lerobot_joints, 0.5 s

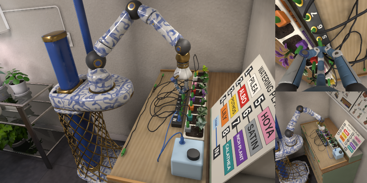R joints -39 44 -51 102 43 56 -154, 527 33 102, -1 4 -100, -56 83 4, 0, tips 0 -5 147, 4 5 148, -7 3 148. Torso joints 582. Base. Camera 622 -910 661, -31 81 -50, 95 29 -11
{"j1.pos": -39.2, "j2.pos": 44.0, "j3.pos": -50.5, "j4.pos": 101.8, "j5.pos": 43.5, "j6.pos": 56.1, "j7.pos": -154.2, "grip.pos": 0, "thumb_x.pos": 0.0, "thumb_y.pos": -4.6, "thumb_z.pos": 146.7, "index_x.pos": 4.1, "index_y.pos": 4.7, "index_z.pos": 148.0, "middle_x.pos": -6.7, "middle_y.pos": 2.9, "middle_z.pos": 147.7, "t1.pos": 582.2, "forward.pos": 0.0, "left.pos": 0.0, "turn_left.pos": 0.0}

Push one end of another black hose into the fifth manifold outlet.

{"j1.pos": -33.4, "j2.pos": 43.2, "j3.pos": -47.5, "j4.pos": 101.7, "j5.pos": 48.3, "j6.pos": 58.6, "j7.pos": -160.4, "grip.pos": 22, "thumb_x.pos": 0.0, "thumb_y.pos": 17.6, "thumb_z.pos": 132.1, "index_x.pos": -24.1, "index_y.pos": -13.6, "index_z.pos": 123.6, "middle_x.pos": 22.7, "middle_y.pos": -12.9, "middle_z.pos": 123.5, "t1.pos": 582.6, "forward.pos": 0.1, "left.pos": 0.0, "turn_left.pos": 0.0}
